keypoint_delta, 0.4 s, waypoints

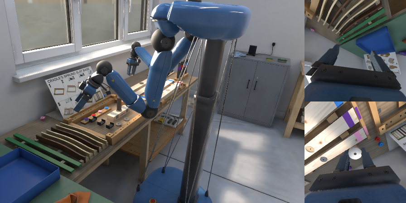R -134 592 1834, -15 99 -1, -74 -12 -66, 38. L -327 509 1031, -57 82 -12, 21 0 -98, 94. Base. Camera 790, 3 41 91, 100 -7 0

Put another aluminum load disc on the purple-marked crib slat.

R590543596519497491527506510 L500500500 B500500500
